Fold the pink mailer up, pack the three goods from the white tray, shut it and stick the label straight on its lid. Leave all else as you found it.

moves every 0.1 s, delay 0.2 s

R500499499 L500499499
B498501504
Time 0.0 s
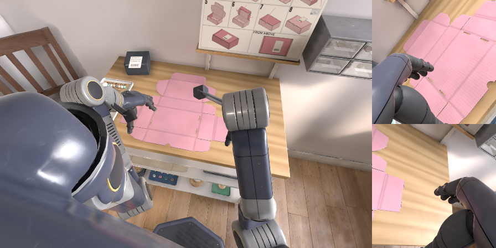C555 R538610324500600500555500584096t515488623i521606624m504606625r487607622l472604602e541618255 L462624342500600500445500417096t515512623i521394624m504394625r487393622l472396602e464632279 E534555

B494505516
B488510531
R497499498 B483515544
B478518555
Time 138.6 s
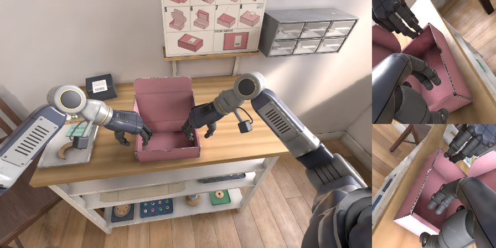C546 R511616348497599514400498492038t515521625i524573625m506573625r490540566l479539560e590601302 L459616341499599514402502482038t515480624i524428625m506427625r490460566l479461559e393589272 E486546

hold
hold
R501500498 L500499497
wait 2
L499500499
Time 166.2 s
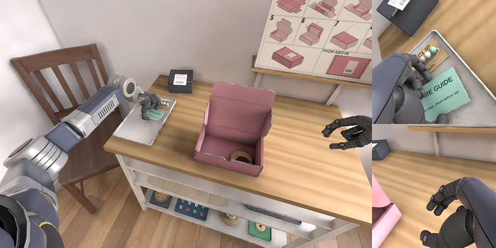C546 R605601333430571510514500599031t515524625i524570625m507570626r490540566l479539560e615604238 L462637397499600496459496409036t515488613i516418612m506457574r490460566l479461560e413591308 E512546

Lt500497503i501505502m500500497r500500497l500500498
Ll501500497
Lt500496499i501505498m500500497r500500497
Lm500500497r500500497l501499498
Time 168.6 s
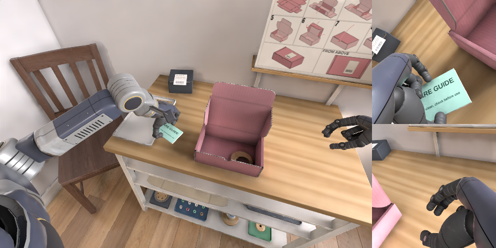C546 R605601333430571510514500599031t515524625i524570625m507570626r490540566l479539560e616604238 L486614351497600496444495418034t515487612i516420611m506455563r490457556l478458551e403587302 E512546

L547499485
L547500486e540494525
L548500487e541493522
L547501489e543495518
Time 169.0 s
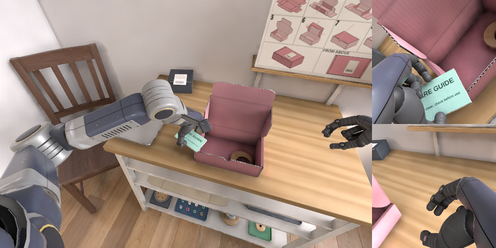C546 R605601333430571510514500599031t515524625i524570625m507570626r490540566l479539560e615604238 L507613343497600495442494418034t515487612i516420611m506455563r490457556l478458551e416585313 E512546

L541506502e537496513
L529513522
L516513526
L505507514
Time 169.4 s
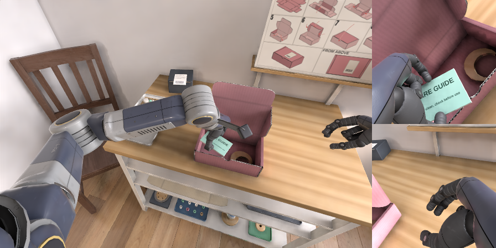C546 R605601333430571510514500599031t515524625i524570625m507570626r490540566l479539560e615604238 L527616344496600495443494418034t515487612i516420611m506455563r490457556l478458551e437583322 E512546

hold
L498499499501500499500
L498499499
hold
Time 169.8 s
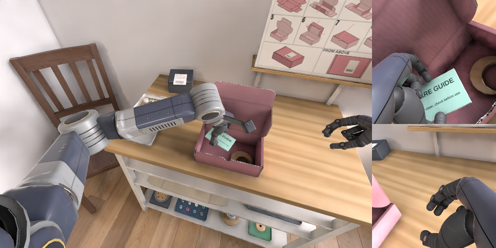C546 R605601333430571510514500599031t515524625i524570625m507570626r490540566l479539560e615604238 L529618348497600495442494418034t515487612i516420611m506455563r490457556l478458551e438583322 E512546

L499505500
L499514499
L499521499
L499523499e498510496
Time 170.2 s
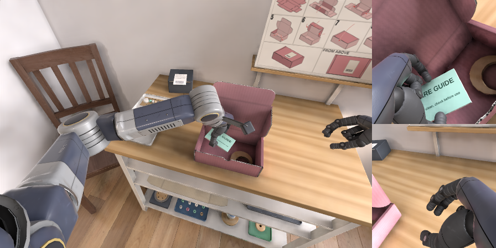C546 R605601333430571510514500599031t515524625i524570625m507570626r490540566l479539560e615604238 L529620348497600496442495418034t515487612i516420611m506455563r490457556l478458551e438584322 E512546

L499523500e498509496
L499522500e498510495
L498520499
L498516499t501492498i500506499m500500499
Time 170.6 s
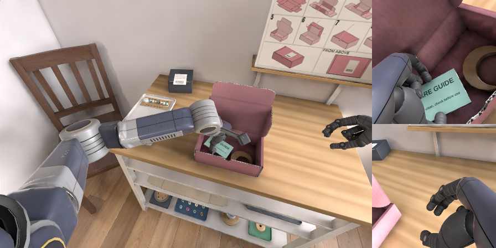C546 R605601333430571510514500599031t515524625i524570625m507570626r490540566l479539560e615604238 L529630348497600495442494418034t515487612i516420611m506455563r490457556l478458551e437589320 E512546

L499510499
L499504499
hold
hold
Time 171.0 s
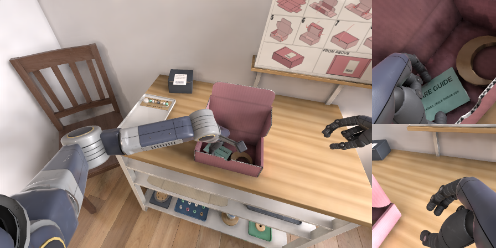C546 R605601333430571510514500599031t515524625i524570625m507570626r490540566l479539560e615604238 L529637348497600495442495418034t516486611i515420611m506455562r490457556l478458551e437593318 E512546

Lt500495499i500505499
Lt500498500i500502500
Lt500501501i500499501
Lt500502503i500498504
Lt500503506i500496506
Lt500503506i500496506
hold
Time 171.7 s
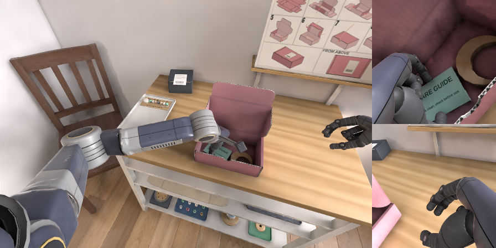C546 R605601333430571510514500599031t515524625i524570625m507570626r490540566l479539560e615604238 L529637348497600496442495418035t516487612i515419613m506455562r490457556l478458551e437593318 E512546

Lt500501501i500495503
Li500495503
Lt500501500i500494502
L499502499i500493502
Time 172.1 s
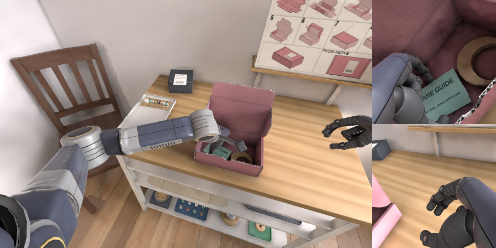C546 R605601333430571510514500599031t515524625i524570625m507570626r490540566l479539560e615604238 L529636348498600496442496418038t516490618i515419618m506455562r490457556l478458551e437593318 E512546

L499495500i500492501
L499483500i500492501
L499466497i500498500m500501503r500501502l500501501e503481509
L497456493t500501500i500502499m500501506r500503503l501502505
L486460486t499501500i500503499r500502506l500501504
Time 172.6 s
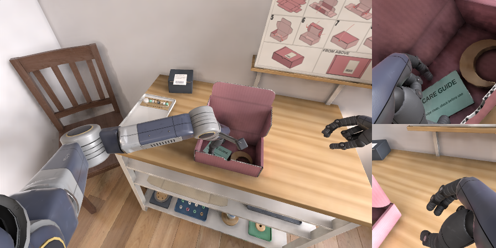C546 R605601333430571510514500599031t515524625i524570625m507570626r490540566l479539560e615604238 L529632348497600496443495418043t516491618i515412620m506455562r490457556l478458551e437591319 E512546

L475471481m500500506r500501504l501502504
L464484485500499500500m500500506l501501504
L456494492500497500500t500501500r500500502l501501504e462503486
L452500502499496500500m500500503e460503482
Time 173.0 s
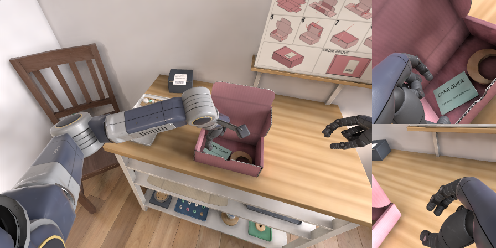C546 R605601333430571510514500599031t515524625i524570625m507570626r490540566l479539560e615604238 L523616343497600496442495418042t515492618i515414619m506456569r490459561l478460555e433584321 E512546

L451502510499495501500r500500502e460505479
L452502514500495501500r500500502e464505477
L453501515500495500500e469504476
L457502520500494500500r500500502e474504478
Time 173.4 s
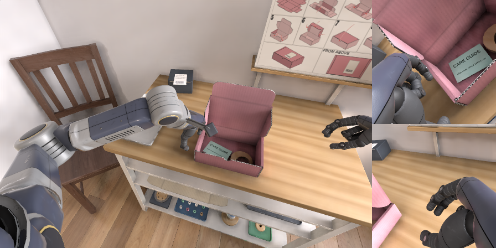C546 R605601333430571510514500599031t515524625i524570625m507570626r490540566l479539560e615604238 L503615343498600496448495415042t515492618i515414619m506456574r490459563l479461559e416586313 E512546

L462503526500494500500e483502484
L472504536500495500500e493499494
L482505544500496500500e503496505
L487505546500496500500e508494510
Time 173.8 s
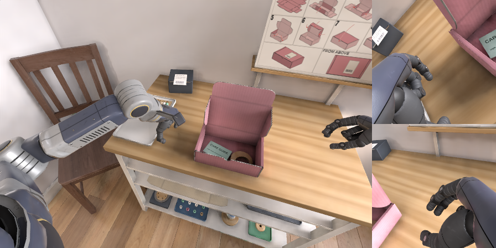C546 R605601333430571510514500599031t515524625i524570625m507570626r490540566l479539560e615604238 L484616352498600495455495411042t515492618i515414619m506456574r490460565l479461559e404588303 E512546

L487504546501496500500
L486504546501496500500
L486504546501495500500
L487504547501495500500
